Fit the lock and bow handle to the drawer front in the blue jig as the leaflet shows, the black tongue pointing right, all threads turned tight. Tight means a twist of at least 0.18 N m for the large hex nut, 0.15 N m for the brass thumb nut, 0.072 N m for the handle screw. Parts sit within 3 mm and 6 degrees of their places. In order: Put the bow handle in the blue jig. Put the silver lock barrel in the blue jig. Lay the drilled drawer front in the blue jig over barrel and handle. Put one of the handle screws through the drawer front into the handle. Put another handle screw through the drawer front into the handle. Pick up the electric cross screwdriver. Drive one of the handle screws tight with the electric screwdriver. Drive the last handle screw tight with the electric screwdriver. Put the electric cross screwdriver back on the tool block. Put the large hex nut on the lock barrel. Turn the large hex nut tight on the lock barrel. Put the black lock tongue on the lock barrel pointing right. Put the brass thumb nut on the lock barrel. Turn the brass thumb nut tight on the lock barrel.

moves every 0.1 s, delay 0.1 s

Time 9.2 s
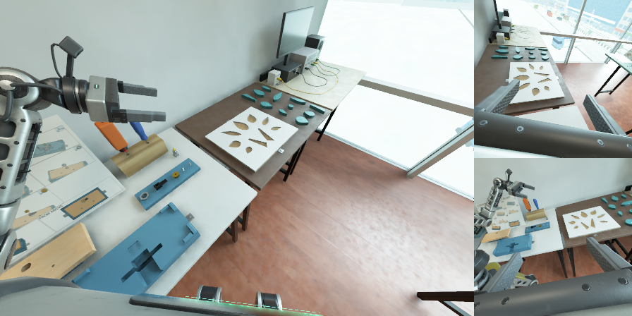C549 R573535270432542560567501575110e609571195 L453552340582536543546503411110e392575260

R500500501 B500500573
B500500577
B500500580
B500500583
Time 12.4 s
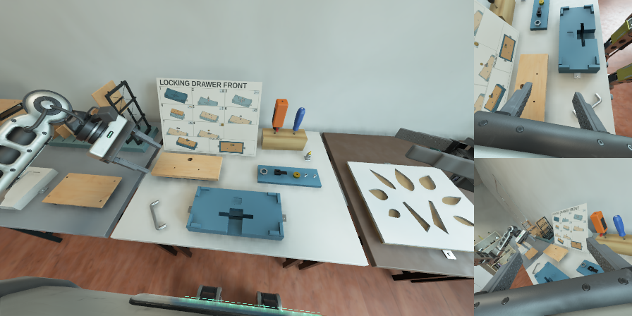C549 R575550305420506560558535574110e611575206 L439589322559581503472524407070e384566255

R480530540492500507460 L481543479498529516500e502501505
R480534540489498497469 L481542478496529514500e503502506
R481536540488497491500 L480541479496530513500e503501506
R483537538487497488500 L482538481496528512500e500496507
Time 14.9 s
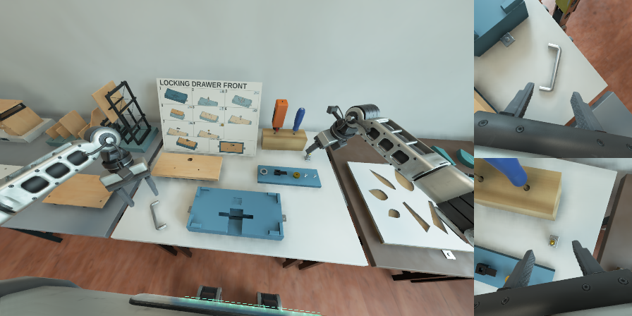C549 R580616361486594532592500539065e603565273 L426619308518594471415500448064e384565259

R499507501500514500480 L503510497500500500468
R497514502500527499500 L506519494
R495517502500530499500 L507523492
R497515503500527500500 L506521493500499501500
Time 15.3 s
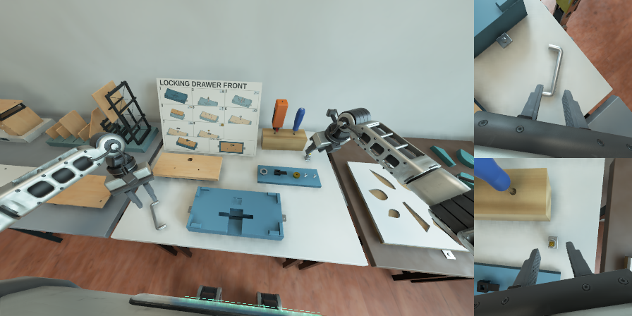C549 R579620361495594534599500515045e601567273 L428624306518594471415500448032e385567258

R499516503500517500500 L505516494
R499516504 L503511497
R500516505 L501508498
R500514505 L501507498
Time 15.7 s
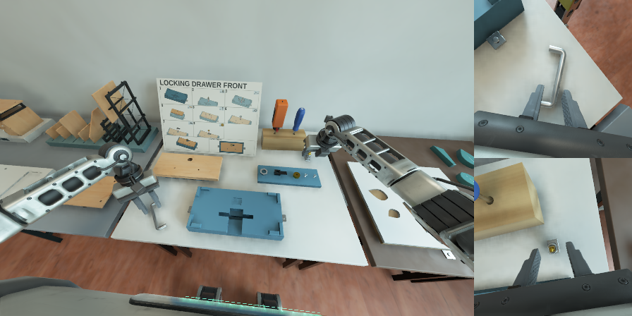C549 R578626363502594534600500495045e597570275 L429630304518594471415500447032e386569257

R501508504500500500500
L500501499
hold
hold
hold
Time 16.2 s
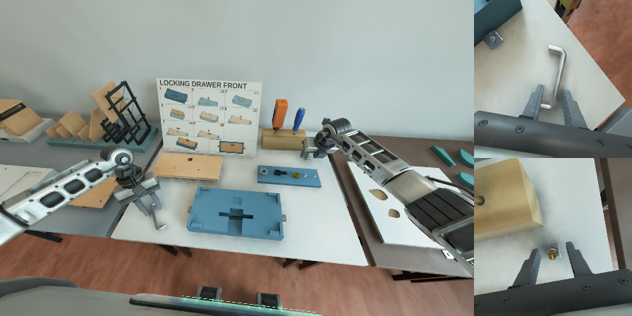C549 R578629364502594534600500495045e595571276 L430632303518594471415500447032e386570256

hold
hold
R501499500
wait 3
R500500500500500500460 L500500500500500500468
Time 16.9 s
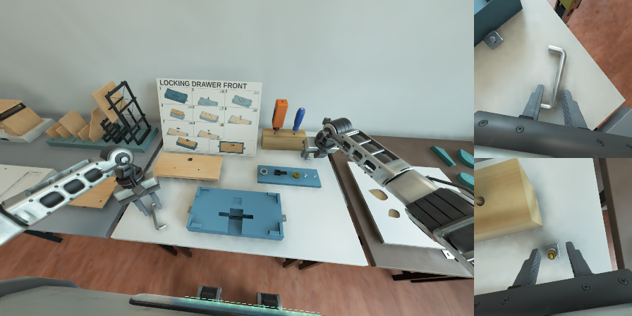C549 R579629364502594534600500495045e595571276 L430632303518594471415500447032e386570256

R500500500500500500460
R500500500500500500476
hold
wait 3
R499500500e505493502
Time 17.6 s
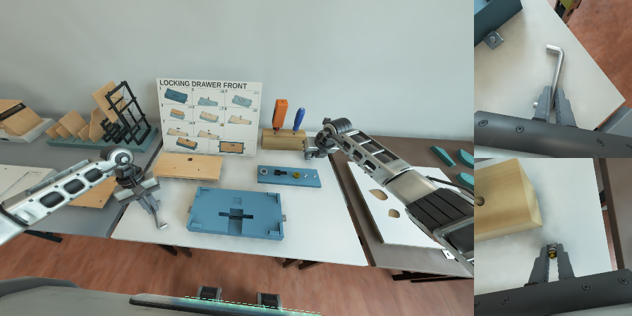C549 R579629364502594534600500495014e595571276 L430632303518594471415500447010e386569256

Re509487504
Re510484505
Re508484505
Re507484505
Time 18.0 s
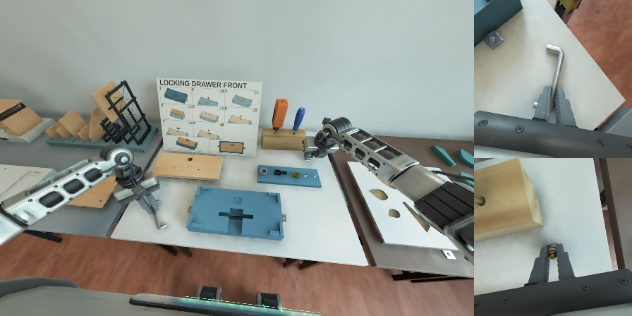C549 R578629364502594534600499495014e598566277 L430631303518594471415500447010e386569256

Re506484505
Re505487504
hold
hold
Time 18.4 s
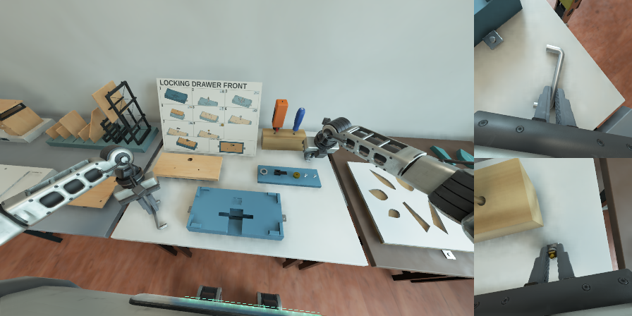C549 R578629364502594534600500495014e600560279 L430631303518594471415500447010e386569256

hold
R500485500 L500482500
R499470499 L500463500500500499500
R494466496500497500500 L500454498499500497500
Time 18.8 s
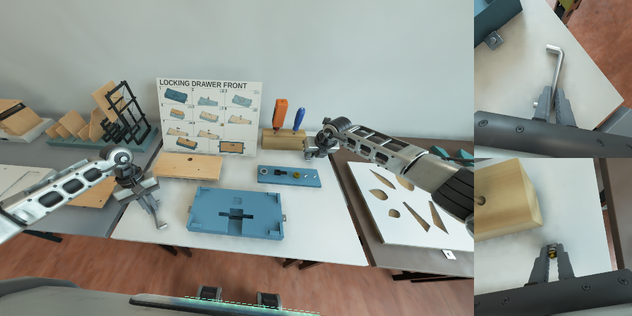C549 R578627364502594534600499495014e601558279 L430629303518594471415499447010e386568256

R487474490498493500500 L500456494497501494500
R474485482497485499500 L501455490494501484500e488482492
R463494474497479499500 L504452486493500475500e487480486
R457500469496476499500 L508452489497500476500
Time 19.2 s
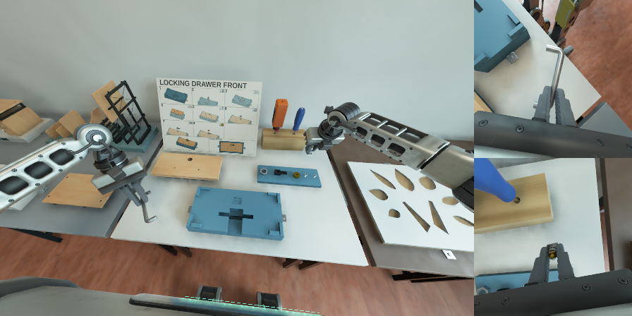C549 R570615358498595532599499510014e606554278 L430607300533588466416511448010e379558253

R457501469496475499500 L512453495503499483500
R456501470497475499500 L516455500507498489500
R455501469497475500500 L517458504509497493500
R455501469498475500500 L515471509508497499500
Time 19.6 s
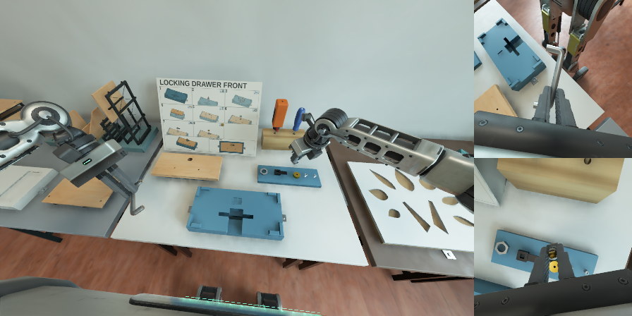C549 R554616347490596526591498541014e605555277 L434589298551580470421531447010e376551250

R456501469499475501500 L511487514506498504500
R459501471499477501500 L505506520501499511500e513521528
R462500474499479501500 L501520522497500517500e520527537
R461500474499478502500 L499530526495501521500e523519543
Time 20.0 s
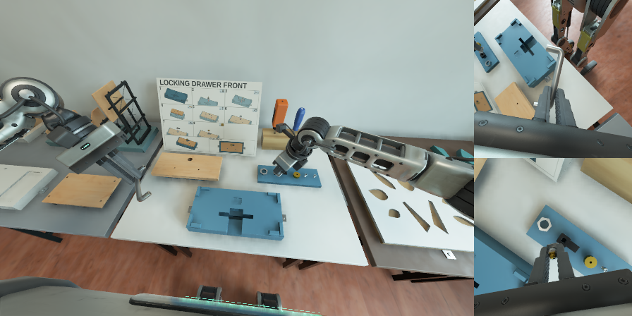C549 R536616334482596519571500571014e602557279 L439583304547585478420531448010e377552255

R459500471500476503500 L497537529494501524500e524509545
R456501469501476503500 L497530523496500519500e519503534
R455501469502476503500 L498514511499500509500e509500515
R456500469502475504500
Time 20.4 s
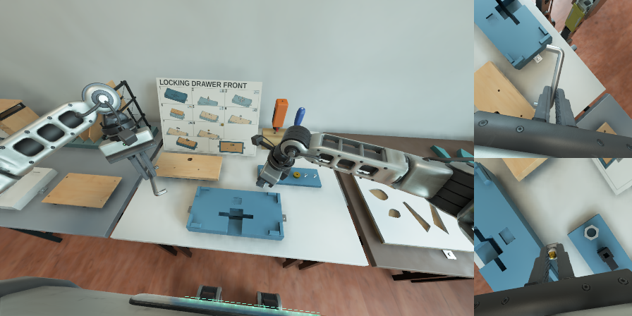C549 R518616321473596511543501590014e597559282 L438596314519593470415501447010e387557272

R456500468502475504500
R468500477501482503500 L501499500
R485500489500492501500
hold
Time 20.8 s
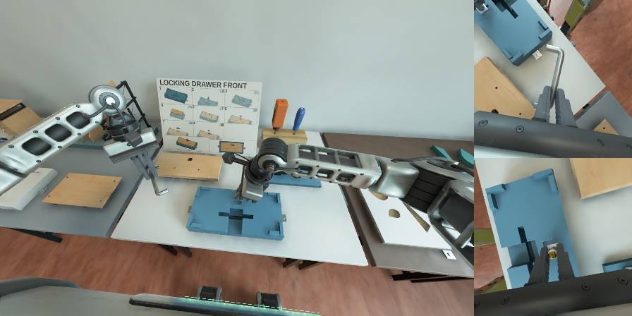C549 R501617309467594504510500599014e588562286 L438597315518594471415500447010e387557273

hold
L500500500
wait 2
R501502500
R501503500
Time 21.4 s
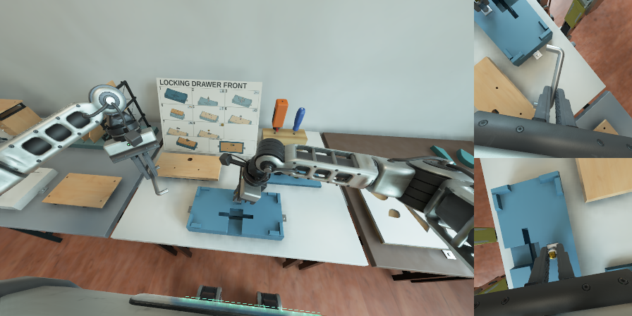C549 R500616309466594503509500600014e588562287 L438597315518594471415500447010e387557273

R500504499
R500504499
R500505499
R500504500
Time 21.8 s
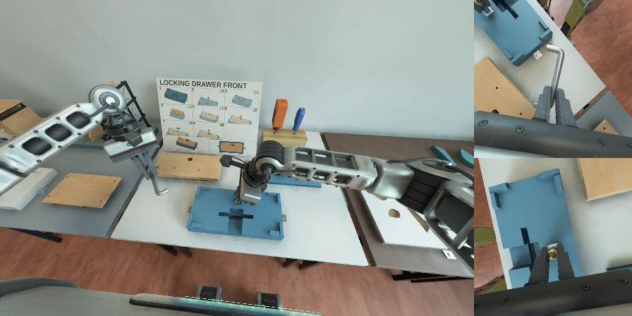C549 R500618308466594503509500600014e588563286 L438597315518594471415500447010e387558273

R500503500
R500504500
R500505500
R500507500
hold
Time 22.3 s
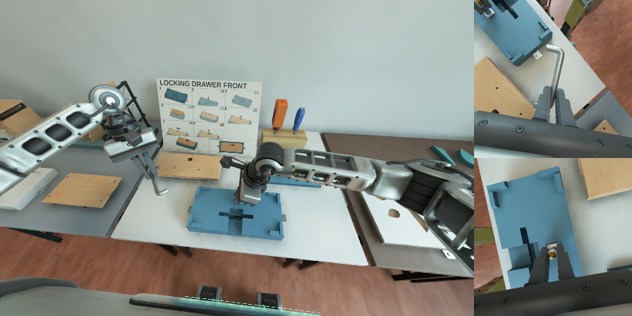C549 R500619309466594503509500600014e588563286 L438597315518594471415500447010e387558273

hold
R500506500
R500502500e501498501
R500499500e502497501
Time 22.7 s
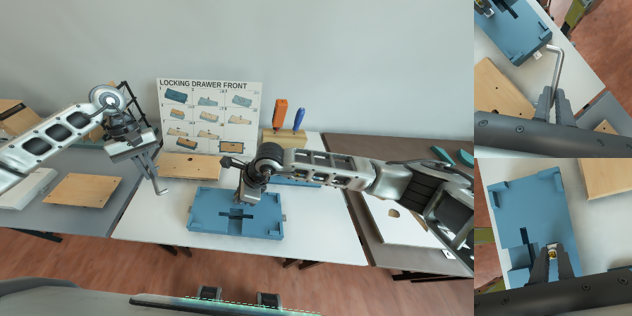C549 R500619309466594503509500600014e588563286 L438597315518594471415500447010e387558273

R500498500e502497501
hold
hold
hold
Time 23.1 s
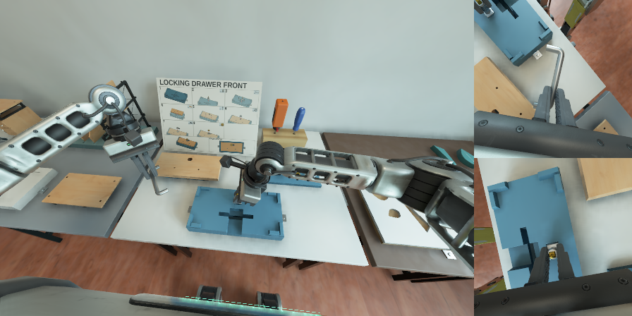C549 R500618308466594503509500600014e588562287 L438597315518594471415500447010e387557273

R500501499
R500502499
R500503499
R500503500
R500505500
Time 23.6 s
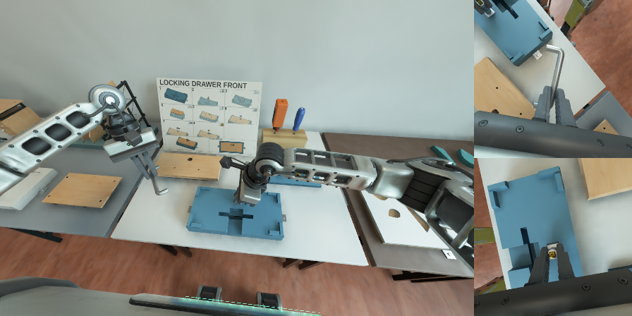C549 R500619308466594503509500600014e588562287 L438597315518594471415500447010e387557273

R500506500
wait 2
R500502500
R500499500
R500498500
hold
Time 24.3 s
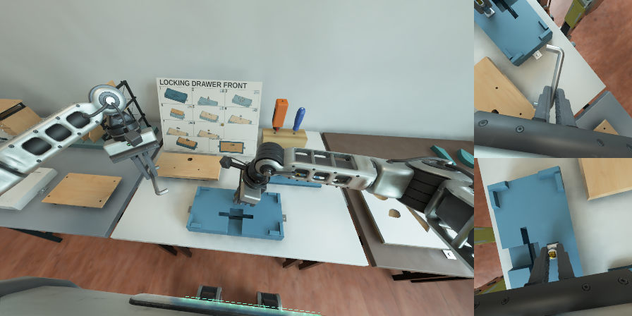C549 R500619308466594503509500600014e588562286 L438597315518594471415500447010e387557273

hold
hold
R500501500
R500502501
R500503501
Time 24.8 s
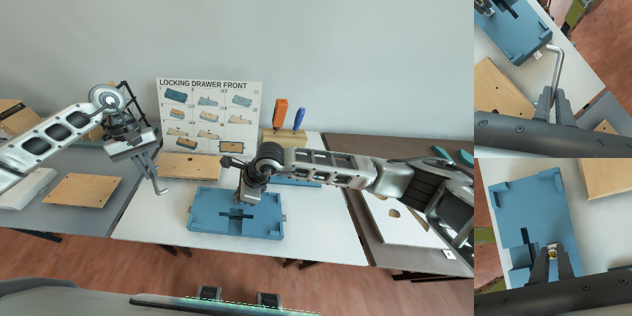C549 R500619308466594503509500600014e588562286 L438597315518594471415500447010e387557273

R500503500
R500505500
R500506500
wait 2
R500502500
R500499500
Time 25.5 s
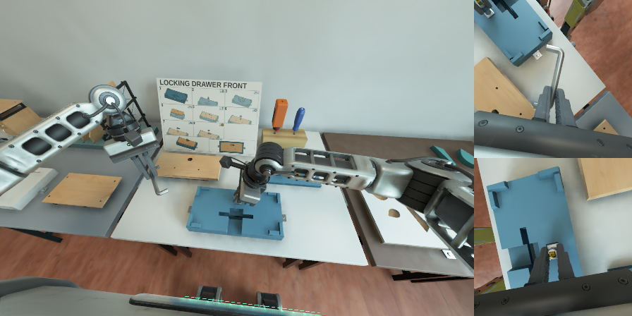C549 R500619309466594503509500600014e588562287 L438597315518594471415500447010e387558273

R500498500
hold
hold
hold
R500496500
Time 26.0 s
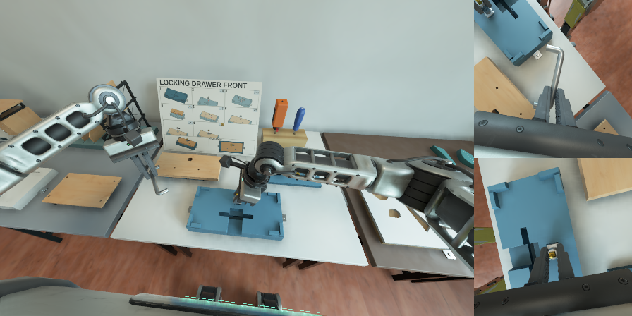C549 R500618308466594503509500600014e588562287 L438597315518594471415500447010e387557273

R500494500
hold
R500499500
hold
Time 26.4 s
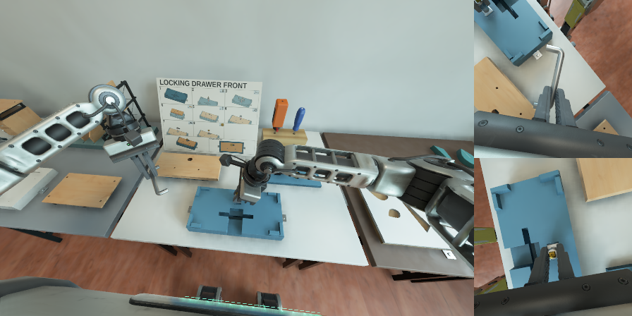C549 R500617308466594503509500600014e588561287 L438597315518594471415500447010e387557273

hold
R501502500
R501505500
R501506499
R500505499
R500504500
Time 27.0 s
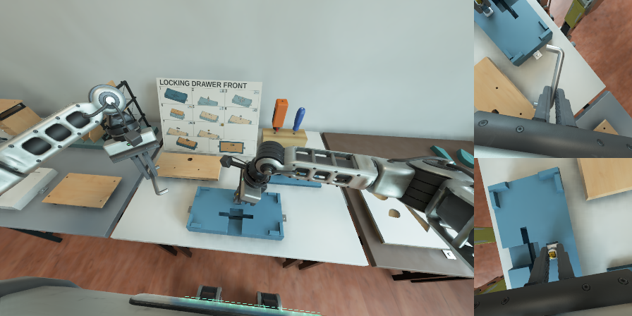C549 R500619308466594503509500600014e588562286 L438597315518594471415500447010e387557273

R500503500
R500505500
R500506500
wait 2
R500502500
R500499500
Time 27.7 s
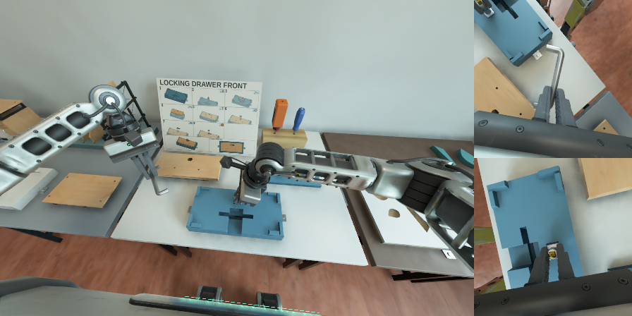C549 R500619308466594503509500600014e588562287 L438597315518594471415500447010e387558273

R500498500
hold
hold
hold
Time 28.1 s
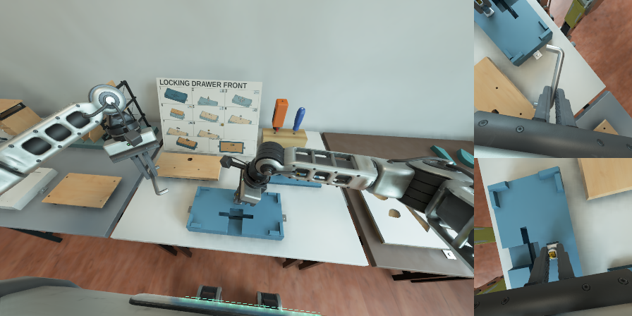C549 R500618308466594503509500600014e588562286 L438597315518594471415500447010e387557273

R499501500
R499502500
R500503500
R500503500
R500505500
R500506500
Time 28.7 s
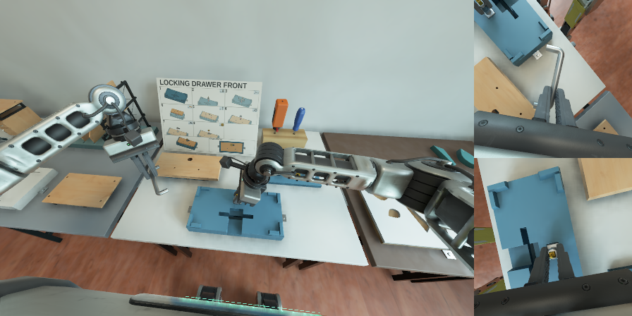C549 R500619308466594503509500600014e588562287 L438597315518594471415500447010e387557273

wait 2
R500502500
R500499500
R500498500
hold
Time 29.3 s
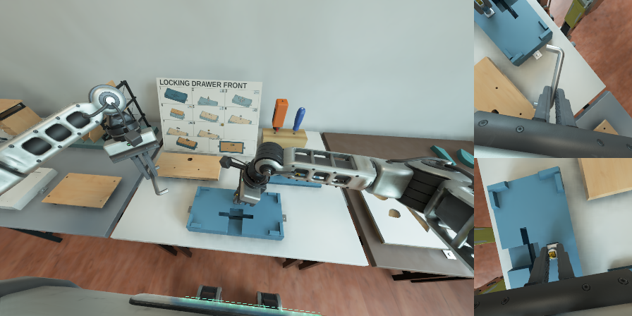C549 R500619308466594503509500600014e588562286 L438597315518594471415500447010e387557273

hold
hold
R501501500
R501502500
R501503500
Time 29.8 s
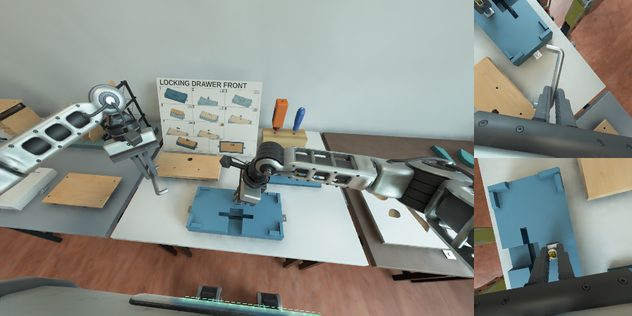C549 R500619308466594503509500600014e588562286 L438597315518594471415500447010e387557273

R500504500
R500505500
R500506500
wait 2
R500502500
R500499500
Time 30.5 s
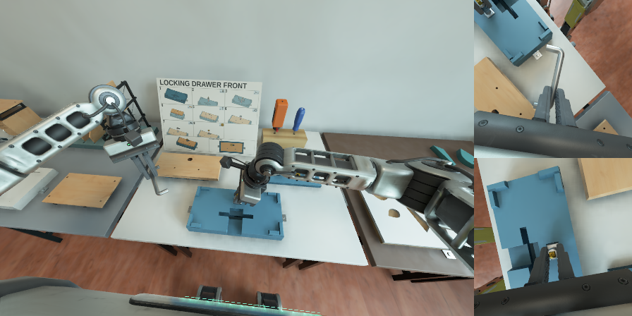C549 R500619309466594503509500600014e588562287 L438597315518594471415500447010e387558273

R500498500
hold
hold
hold
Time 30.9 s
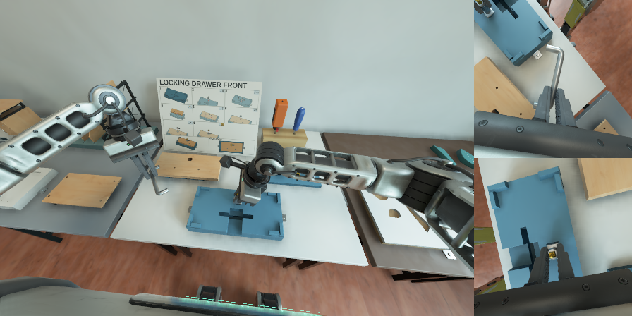C549 R500618308466594503509500600014e588562286 L438597315518594471415500447010e387557273

R500501500
R500502500
R500503500
R500503500
R500505500
R500506500
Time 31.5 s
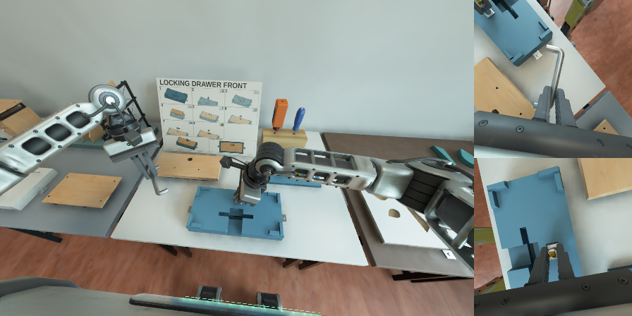C549 R500619309466594503509500600014e588562286 L438597315518594471415500447010e387557273

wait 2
R500504499
R500502498
R500501498
R501501498
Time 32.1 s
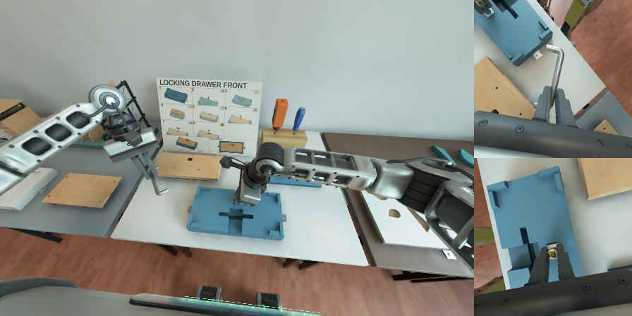C549 R500619308466594503509500600014e588562286 L438597315518594471415500447010e387557273

hold
R502501500
R502501501
R501501501
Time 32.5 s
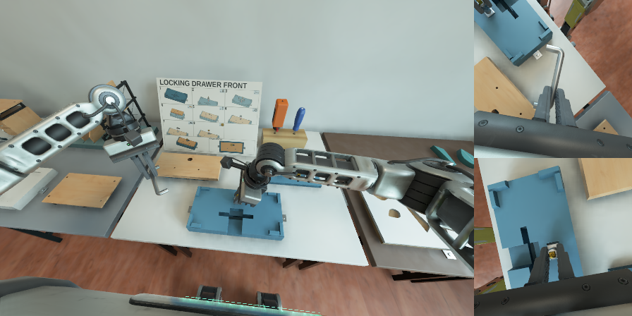C549 R501619308466594503509500600014e588562286 L438597315518594471415500447010e387557273

R500501502500500500500
R499501502
hold
R498501501
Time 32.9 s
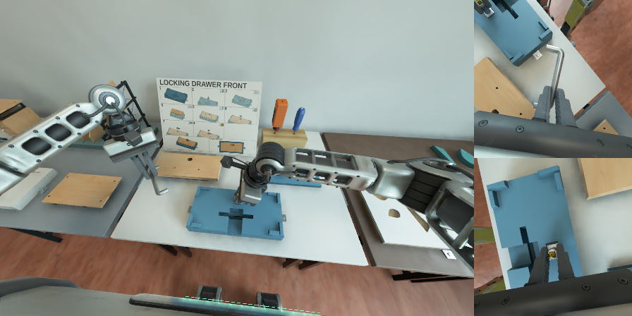C549 R500619308466594503509500600014e588562286 L438597315518594471415500447010e387557273

hold
R498501500
hold
R499501499
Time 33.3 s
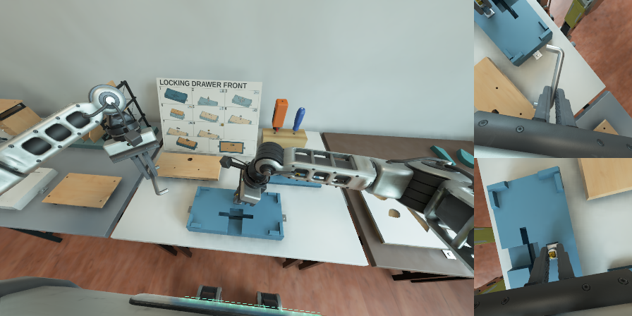C549 R500619308466594503509500600014e588562286 L438597315518594471415500447010e387557273

R500501498
hold
R501501500
hold
R501504501
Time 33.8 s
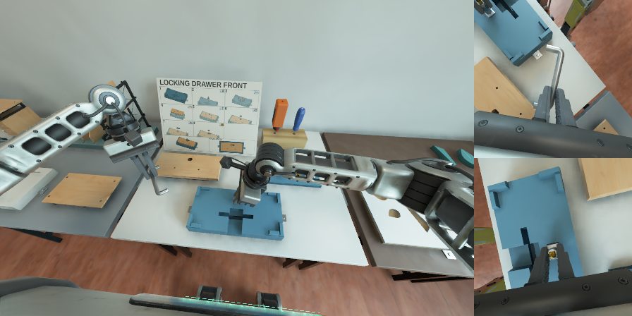C549 R500619308466594503509500600014e588563286 L438597315518594471415500447010e387557273

R501506501
hold
hold
R501502501
R501499501
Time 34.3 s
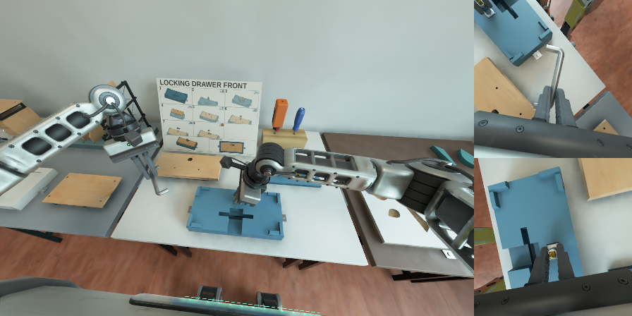C549 R500619308466594503509500600014e588563286 L438597315518594471415500447010e387558273

R501498500
R500498500
hold
hold
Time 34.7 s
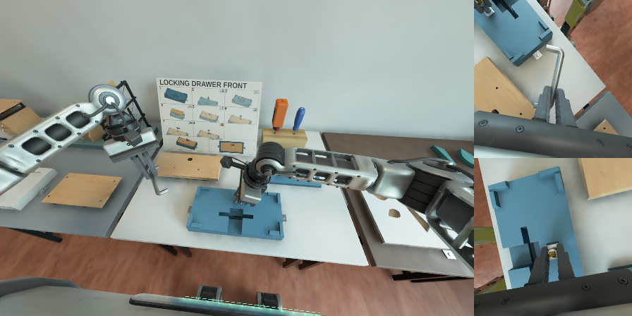C549 R500619308466594503509500600014e588562286 L438597315518594471415500447010e387557273

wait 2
R500501500
R500502500
R500503500
R500503500
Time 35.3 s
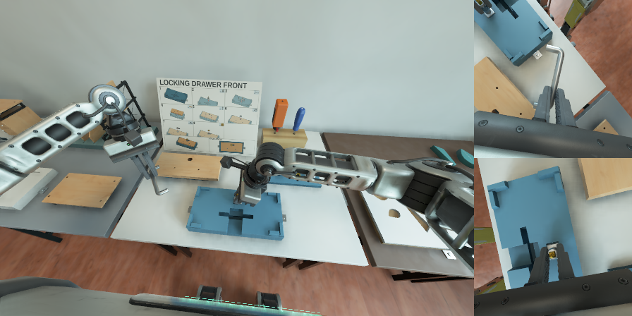C549 R500619308466594503509500600014e588563286 L438597315518594471415500447010e387558273

R500505500
R500506500
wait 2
R499504499
R498502499
R499501498
R500501498
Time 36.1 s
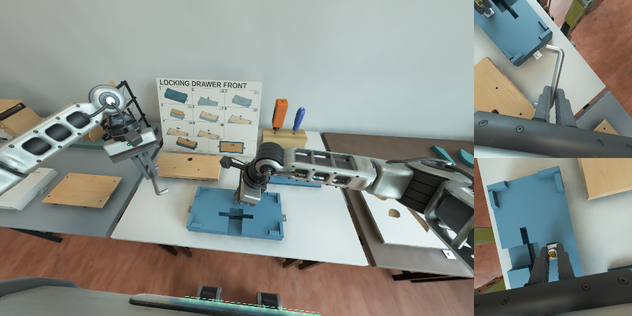C549 R500619308466594503509500600014e588563286 L438597315518594471415500447010e387557273

R501500498
R502500498
R503500499
R503500500
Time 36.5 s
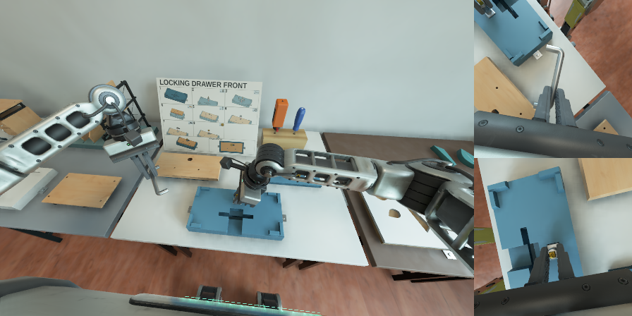C549 R500619308465594504509500600014e588563286 L438597315518594471415500447010e387557273

R503500501
hold
R502500502
R502500503
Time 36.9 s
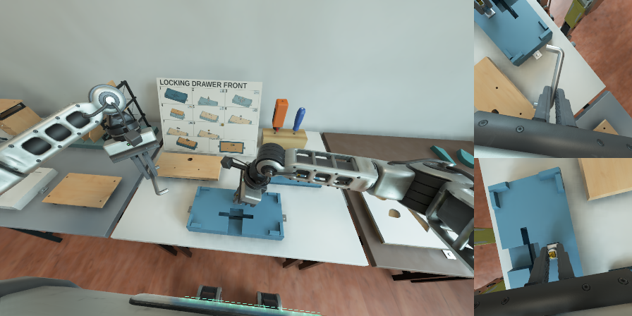C549 R500619308465594503509500600014e588563286 L438597315518594471415500447010e387557273

R501500502
R500500501
hold
R499500500
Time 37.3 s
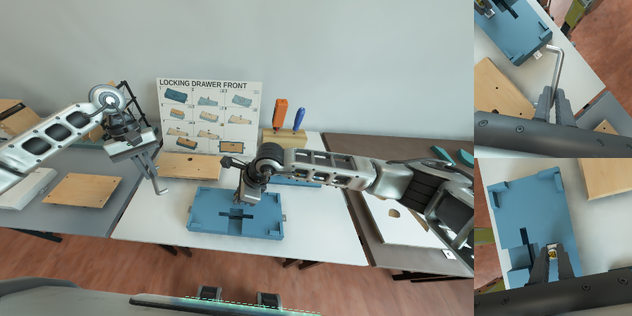C549 R500619308466594503509500600014e588563286 L438597315518594471415500447010e387557273

R499500499
hold
R501500499
R502500500
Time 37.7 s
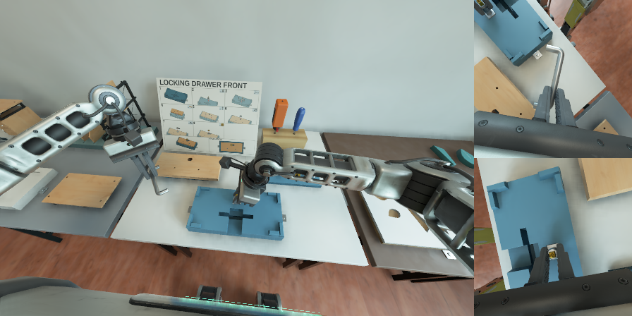C549 R500619308466594503509500600014e587563286 L438597315518594471415500447010e387557273

R501502500
R501504500
hold
R501503500
